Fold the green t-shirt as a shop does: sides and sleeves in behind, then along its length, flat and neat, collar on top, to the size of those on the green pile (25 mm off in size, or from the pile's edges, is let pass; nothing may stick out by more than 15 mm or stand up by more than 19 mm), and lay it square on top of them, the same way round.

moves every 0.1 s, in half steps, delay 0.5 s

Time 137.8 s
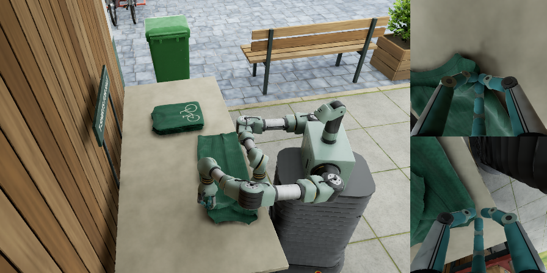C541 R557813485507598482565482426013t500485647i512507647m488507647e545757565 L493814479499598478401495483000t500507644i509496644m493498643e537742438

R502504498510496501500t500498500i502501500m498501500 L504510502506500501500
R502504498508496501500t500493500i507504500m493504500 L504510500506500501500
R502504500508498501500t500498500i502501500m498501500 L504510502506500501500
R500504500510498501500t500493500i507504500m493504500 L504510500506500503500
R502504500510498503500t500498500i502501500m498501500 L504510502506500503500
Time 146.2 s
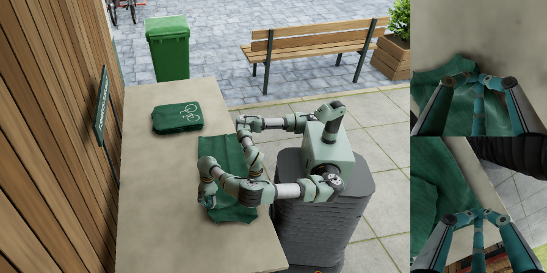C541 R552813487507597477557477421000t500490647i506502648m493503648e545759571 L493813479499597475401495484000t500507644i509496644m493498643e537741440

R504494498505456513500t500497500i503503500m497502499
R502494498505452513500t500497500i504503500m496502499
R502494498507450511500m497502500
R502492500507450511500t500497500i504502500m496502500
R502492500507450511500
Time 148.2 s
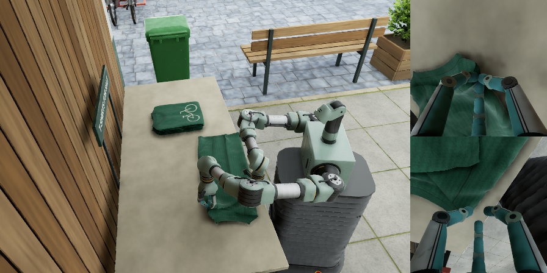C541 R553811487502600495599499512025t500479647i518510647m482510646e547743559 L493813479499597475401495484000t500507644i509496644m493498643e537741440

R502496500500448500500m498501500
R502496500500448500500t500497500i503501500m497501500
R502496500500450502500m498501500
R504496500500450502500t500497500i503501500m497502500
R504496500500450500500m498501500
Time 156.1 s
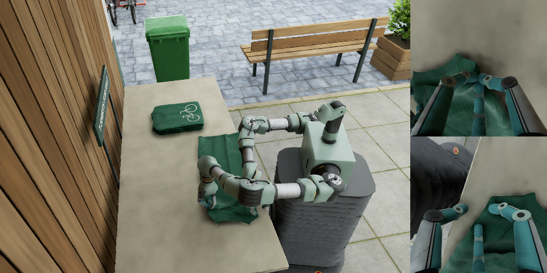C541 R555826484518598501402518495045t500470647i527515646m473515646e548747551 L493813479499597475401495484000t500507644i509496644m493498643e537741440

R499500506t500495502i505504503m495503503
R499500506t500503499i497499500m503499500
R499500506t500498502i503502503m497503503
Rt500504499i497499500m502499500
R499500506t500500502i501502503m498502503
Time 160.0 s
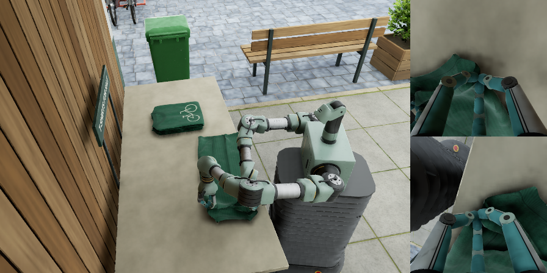C541 R552827488519598501402519495000t500494642i508500643m492502643e547748554 L493813479499597475401495484000t500507644i509496644m493498643e537741440

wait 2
R502490502498500500500m526487478
R502482502494500501500
R502474502492500503500
R502470502490498503500
R502468502490498503500
R502466502490498503500 L504494500
R502466502490498503500
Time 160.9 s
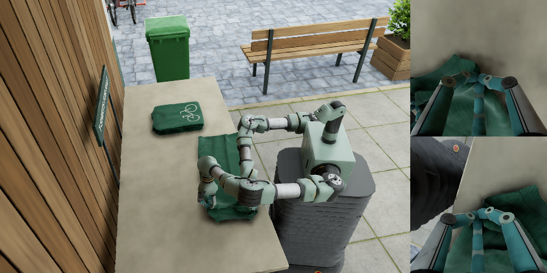C541 R552827488519598500402519495000t500495642i508500643m493502643e547748554 L493813479499597475401495484000t500507644i509496644m493498643e537741440

R502466502490498501500
R502466502490500501500
R502466502490500501500 L502494502
R502466502488500503500e499496528 L502494502498500500500
R502464502488498503500e498500532 L502492502496500500500
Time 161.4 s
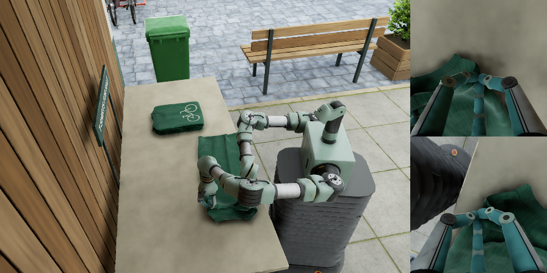C541 R552822488517598494402517493000t500495642i508501644m493502643e547745559 L493813479499597475401495484000t500507644i509496644m493498643e537741440

R504464502485498504500 L504488502494500499500
R504464504483498504500 L504482502492500497500
R502464504481498504500 L502476502490500497500
R502464504479496504500 L502472502490498497500
R504464502482496502500 L502466502490498497500
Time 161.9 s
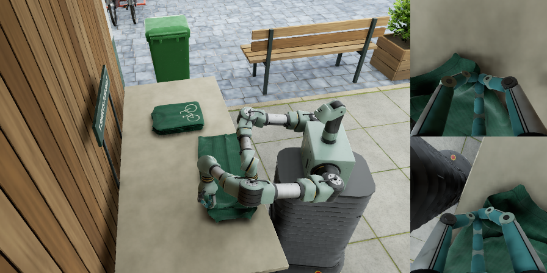C541 R552815488516598487402515491000t500495642i508501644m493502643e547743563 L493813479499597474401495484000t500507644i509496644m493498643e537740440

R504464502482498502500 L504464502490500497500
R504462502482498502500 L504460502488500497500
R502464502481498504500 L502460502490500499500
R502472502486498502500 L504470504492500499500
hold
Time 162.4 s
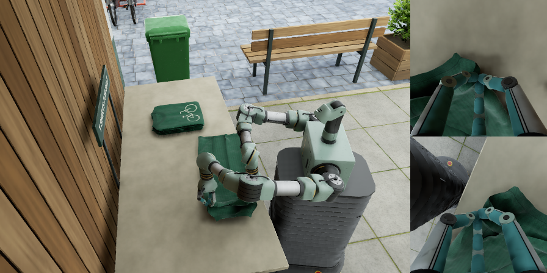C541 R552809488514596476401511488000t500495642i508501644m493502643e547742571 L493809479501595469401496484000t500507644i509496644m493498643e537738444

hold
L502496500
hold
hold
hold
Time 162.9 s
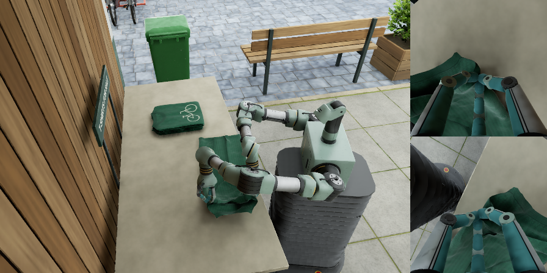C541 R552803488513593466401508485000t500495642i508501644m493502643e547742578 L493803479503593463401496484000t500507644i509496644m493498643e538733449

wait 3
R504490498500500502500 L504488498
R504482496498500502500 L505480494498500500500
R505472492498500504500 L503472492
R503468492 L503468490498500502500
R503462490498498504500 L503462488498500502500
R503458488496498504500 L504460486496500502500
R503456488496498504500 L504456486
R503454488496500504500 L504452486496500502500
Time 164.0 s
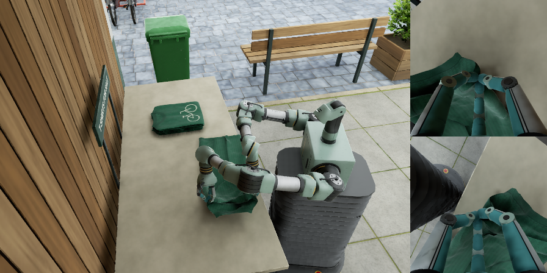C541 R552801488513593465401508485000t500495642i508501644m493502643e547742578 L493801479503593463401497484000t500507644i509496644m493498642e538732449

R503450488496500504500 L506450487
R504448486495500506500 L506446485496500504500
R506446485495498506500 L506446485
R506444485493498505500 L504444482496500504500
R506442485 L504442482
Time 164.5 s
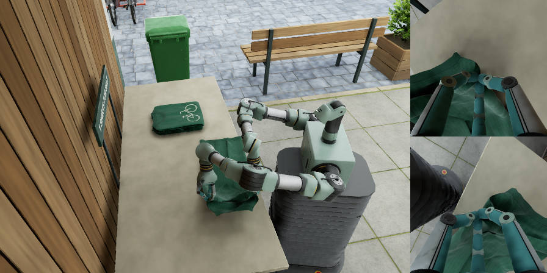C541 R552795485511592463401505484000t500495642i508501644m493502643e548738577 L493795476502592461401495484000t500507644i509496644m493498642e540727448

R504442484496500504500 L504442482496500502500
R504442484496500504500 L506442483496502502500
R506444485 L506442483496502504500
R506444485496500502500 L506442485
R506444483 L506444485498500504500
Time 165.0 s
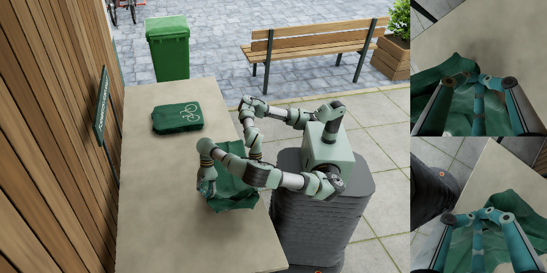C541 R552785482508591460401502484000t500495642i508501644m493502643e549733576 L494785473501591459401494484000t500507644i509496644m493498642e543721448

R506446485 L506446485
R506448485498500500500 L506448485498500502500
R506452487498500500500 L506450487498500502500
R504454486496500502500 L506454487498500504500
R505458489 L505458489
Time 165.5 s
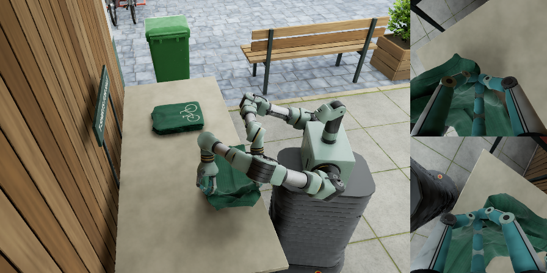C541 R552774479507590458401500484000t500495642i508501644m493502643e551727574 L494774469499590457401492485000t500507644i509496644m493498642e547714447

R505462491 L505462489498500502500
R505466491 L505464491498502502500
R503470492 L505468492
R504478496 L504478496498500502500
R504486498 L504486498
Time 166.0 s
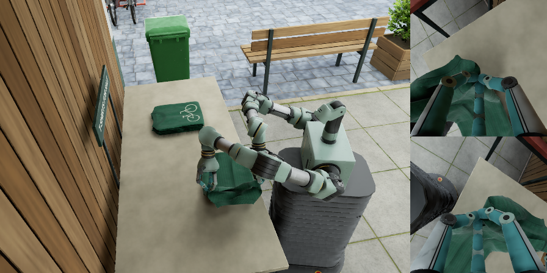C541 R553765476507590456401499484000t500495642i508501644m493502643e553722571 L494765466497590456402490485000t500507644i509496644m493498642e550708446

hold
hold
hold
hold
hold
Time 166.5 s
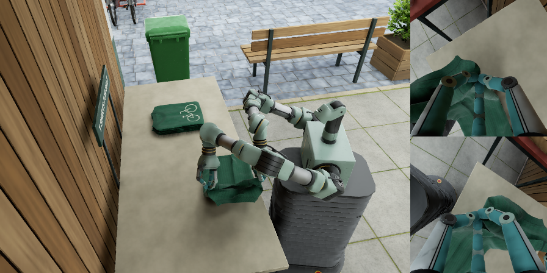C541 R553759474506589455401499483000t500495642i508501644m493502643e555718568 L495759464496589455402488486000t500507644i509496644m493498642e553705446

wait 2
B500499500
B502491500
B506476500
R501496510498500500500 B510461500
B512453500
B512451500
B510457500
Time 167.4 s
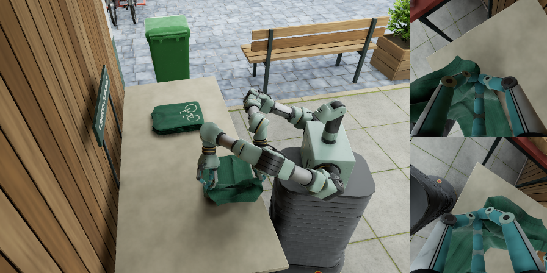C541 R553758473506589455401499483000t500495642i508501644m493502643e555718568 L495758464496589455402488486000t500507644i509496644m493498642e553705447

B507471500
B503488500
hold
hold
hold
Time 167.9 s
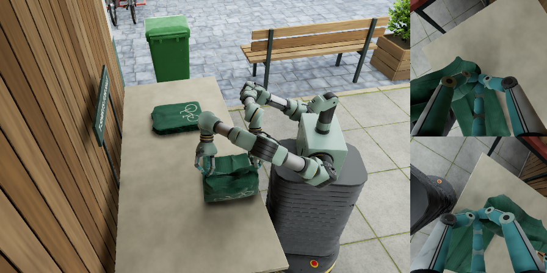C541 R550758495506589454401499484000t500495642i508501644m493502643e552718590 L492758486496589454402488486000t500507644i509496644m493498642e550705468

hold
hold
hold
hold
R504498496
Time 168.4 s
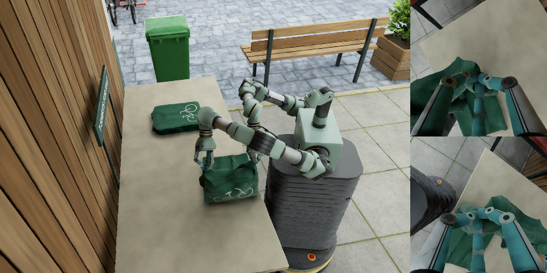C541 R550758500506589455401499483000t500495642i508501644m493502643e551718595 L491758490496589455402488485000t500507644i509496644m493498642e550705474

hold
hold
hold
hold
hold
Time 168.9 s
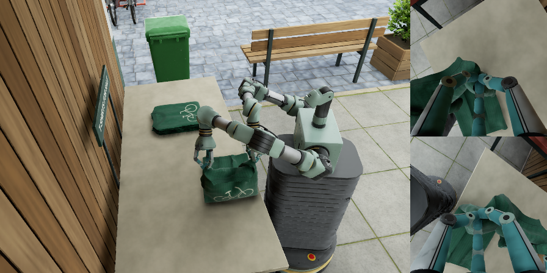C541 R549758502506589455401499484000t500495642i508501644m493502643e551718596 L491758492496589454402488486000t500507644i509496644m493498642e549705475

R509502509498502498500 L509500511500502502500
R516506520496504498500 L513502524500504502500
R523510531494508495500 L518504536500508502500
R524514539494510495500 L519506546500508504500
R524518541495510493500 L520510551502510504500
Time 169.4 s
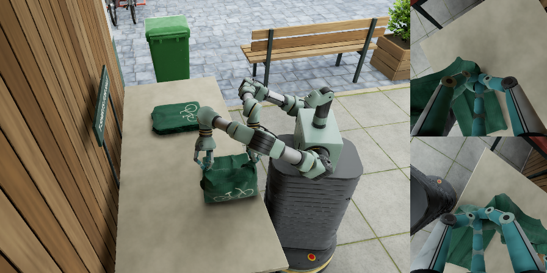C541 R550758501506589455401499483000t500495642i508501644m493502643e551718596 L491758492496589455402488486000t500507644i509496644m493498642e549705475

R519522542495510493500 L518514552502510504500
R513526544 L514518554502510504500
R507532545 L510522555502510504500
R503536549 L506528557
R500542550 L504534557
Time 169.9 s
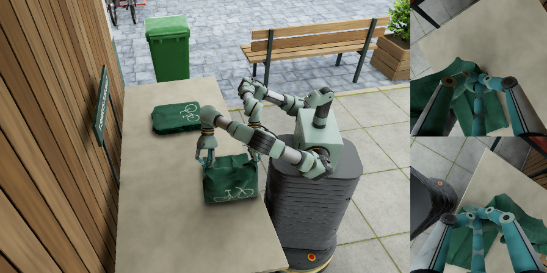C541 R552759505506588453401500487000t500495642i508501644m493502643e551720601 L493759496493589455401487489000t500507644i509496644m493498642e549704475

R500546552 L502542557
R498550552 L500548556
R498554552 L499556558500500502500
R498556554 L497560558
R498558554 L497564558502500502500
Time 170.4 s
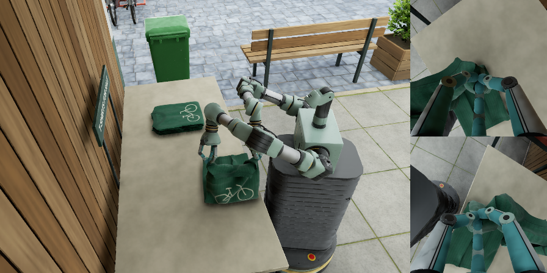C541 R554765513507587450400503491000t500495642i508501644m493502643e549725611 L495763506488589456401484495000t500507644i509496644m493498642e548706478

R498556556 L498562556502500502500
R498554554 L498560556502502502500
R498552554 L498558554
R500550552 L500556554502502502500
R498550550 L500554554
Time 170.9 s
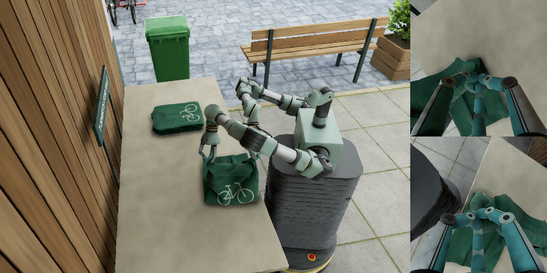C541 R553776523507587450400503491000t500495642i508501644m493502643e549732622 L494773517487589456401484496000t500507644i509496644m493498642e543712486

R499548548 L500550552
R499546546 L499548548500500502500
R499542544 L499544544
R499538540 L499542542
R500536536 L500538538502500502500
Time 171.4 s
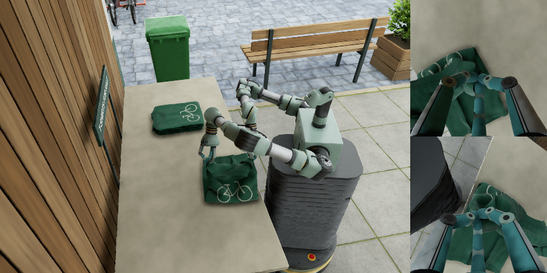C541 R552787534507586450400503491000t500495642i508501644m493502643e551740633 L493786528486589457402483496000t500507644i509496644m493498642e538720495

R500534532 L500536536
R501530530 L500532532
R501526526 L501528528
hold
R501508508 L501508508
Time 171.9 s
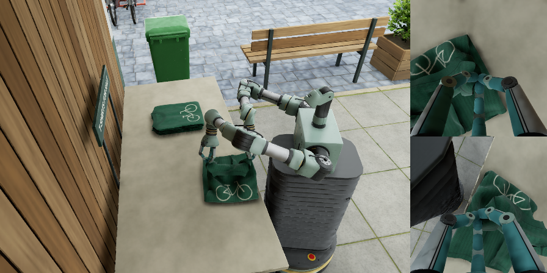C541 R552796543507586450400503491000t500495642i508501644m493502643e554747642 L493795538485589457402482496000t500507644i509496644m493498642e536728504

hold
hold
hold
hold
hold
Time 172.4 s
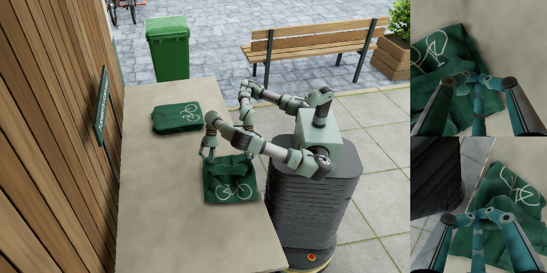C541 R551802549507586450400503491000t500495642i508501644m493502643e557751647 L492802545485589457402481496000t500507644i509496644m493498642e536733510

R500498496
L502498496
R501498494
hold
hold
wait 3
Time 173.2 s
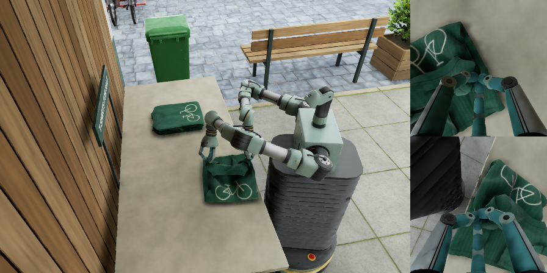C541 R551802549507587450400503491000t500495642i508501644m493502643e557752648 L492802545485589457402481496000t500507644i509496644m493498642e536733510

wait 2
R502498500
R501502506498500500500 L502502502498500500500
R502508514496500502500 L501506510
R502514522 L500514518496498500500
R501518528494498501500 L501518524496498500500
R500522534494498499500 L501522526494498499500
R500524538492498499500 L501524530494498499500
R499528540492498499500 L501526530494498499500
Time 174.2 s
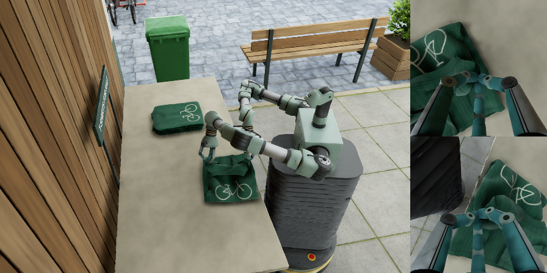C541 R551803550507586450400503491000t500495642i508501644m493502643e557752648 L492803545485589457402481496000t500507644i509496644m493498642e536733510

R497528542490498501500 L500528532494498499500
R499528542492498501500 L500528532494498499500
R499528542492498501500 L498526532494498499500
R499526540492498499500 L499526530494496499500
R498524536492498499500 L499522528
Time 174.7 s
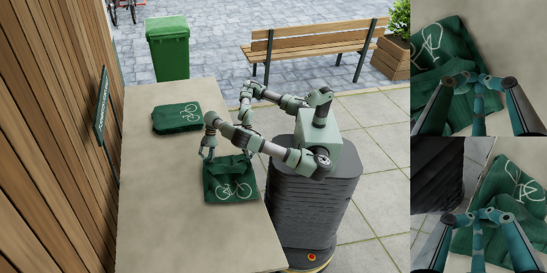C541 R551807556507584446401502490000t500495642i508501644m493502643e562756655 L492807550486587454402482495000t500507644i509496644m493498642e537738518

R498520532 L501520524496498500500e524558559
R499516524496500502500 L502516518e521554549
R500512516e521508512 L505510511498500500500e516544536
R501506508498500500500e509502507
R502498502 L504498498
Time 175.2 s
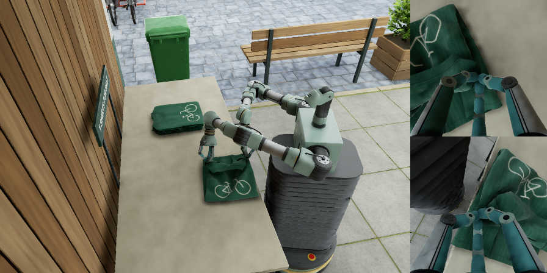C541 R550813564508580441401502488000t500495642i508501644m493502643e570763663 L491813557488586450402482494000t500507644i509496644m493498642e540746530

hold
hold
hold
hold
hold
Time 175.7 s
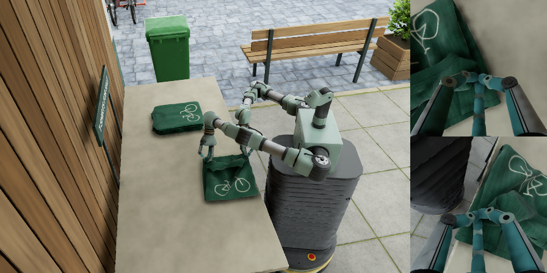C541 R550816569508579439401501488000t500495642i508501644m493502643e575766668 L491815561488585448402483494000t500507644i509496644m493498642e543753538

hold
L507496495
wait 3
L505498494500498500500
hold
hold
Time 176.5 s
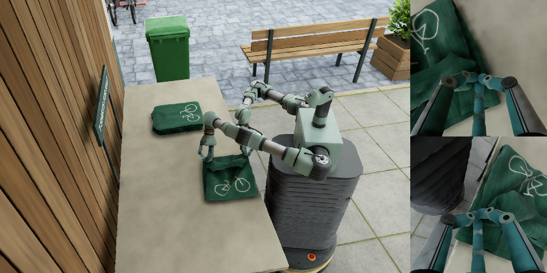C541 R550816569509579439401501488000t500495642i508501644m493502643e575765668 L491816560488585448402483494000t500507644i509496644m493498642e543753538

L504498496
hold
hold
hold
hold
